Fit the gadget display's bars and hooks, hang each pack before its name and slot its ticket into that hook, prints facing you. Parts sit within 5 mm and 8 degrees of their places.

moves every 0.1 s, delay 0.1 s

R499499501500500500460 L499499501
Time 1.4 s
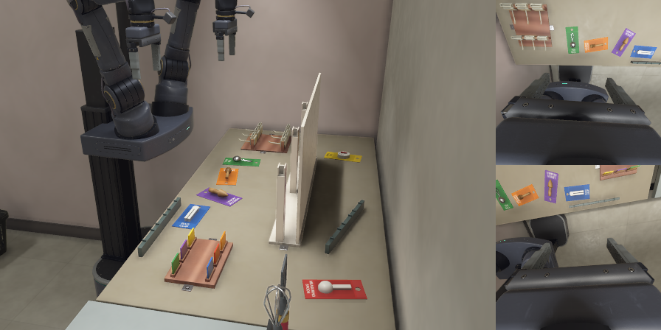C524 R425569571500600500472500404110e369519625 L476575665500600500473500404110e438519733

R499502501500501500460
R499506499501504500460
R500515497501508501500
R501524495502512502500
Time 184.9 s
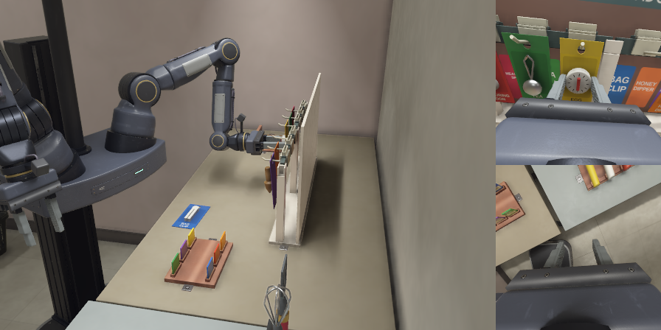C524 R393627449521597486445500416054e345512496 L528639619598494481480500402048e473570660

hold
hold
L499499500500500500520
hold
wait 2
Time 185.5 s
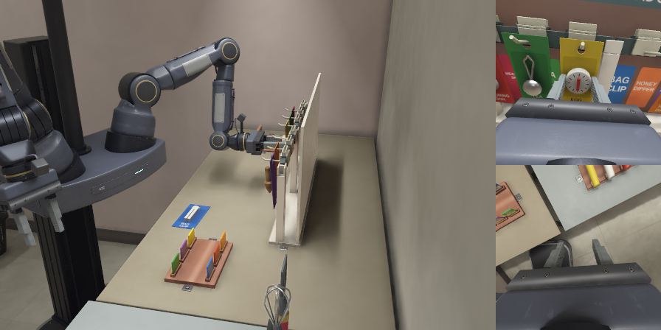C524 R393627449521597486445500416054e345512496 L528639619598495480480500402049e473570660

hold
hold
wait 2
L495499501
L489499502
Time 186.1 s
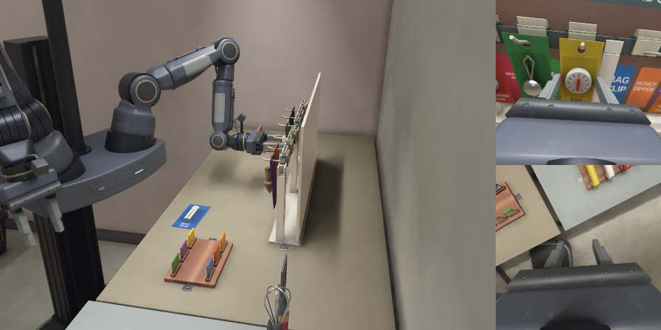C524 R393627449521597486445500416054e345512496 L528639619598495480480500402068e473570660

L482499504499500500500
L475500505499500501500
L474501505497499504474
L480501503495499508500
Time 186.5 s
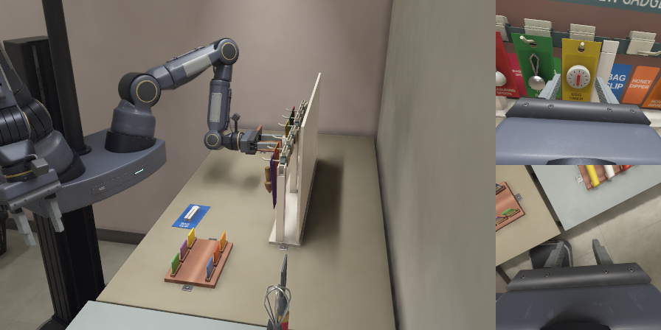C524 R393627449521597486445500416054e345512496 L522639621598495481481499402068e472570662

L488501501492499511500
L492502500490499513500
L494503499489499515500
L494503498489499516500
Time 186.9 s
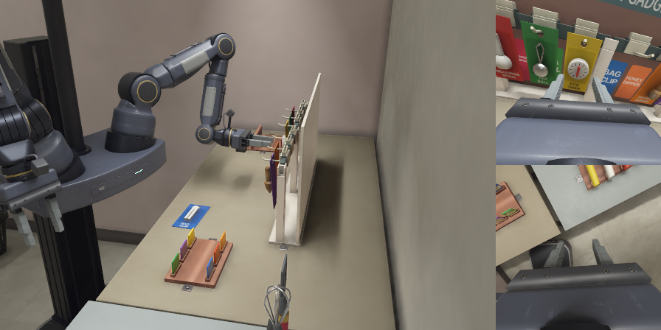C524 R393627449521597486445500416054e345512496 L516640621598508482483486402048e469565663

L494503497489498517500
L493503497489498517500
L493502497489498517500
L493501497490499517500
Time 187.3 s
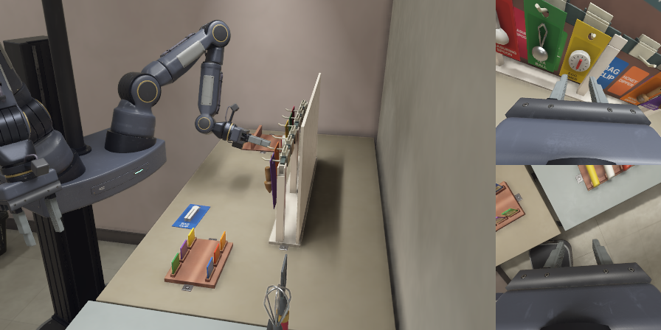C524 R393627449521597486445500416054e345512496 L514642620594528481491468406042e465554661

L493501496491499517500
L492500495491499517500
L492500494492498517500
L491500493492498518500
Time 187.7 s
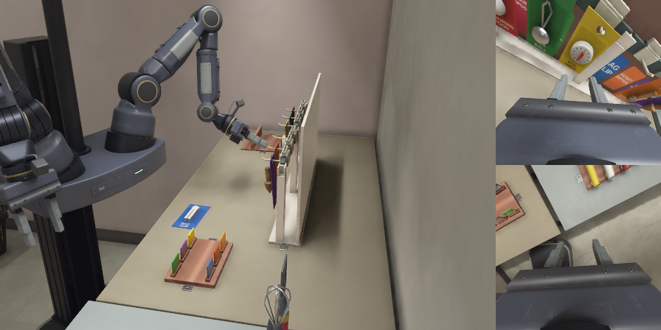C524 R393627449521597486445500416054e345512496 L511642618585547478503454411042e458541657

L491500492492498519500
L490499492493498518500
L489499490494498518500
L487500489494498519500
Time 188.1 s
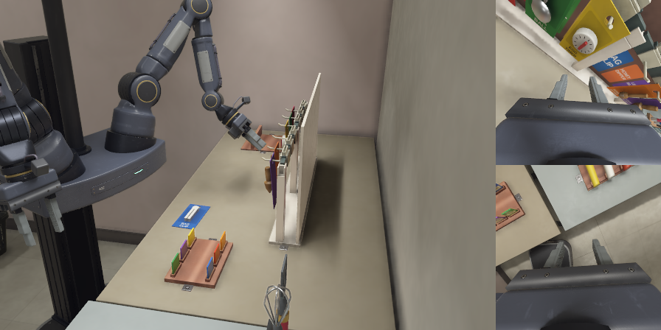C524 R393627449521597486445500416054e345512496 L508642615571565474519447417042e451531652

L486500487495497519500
L485500486496496519500
L483501483496495518500
L481502482496495519500
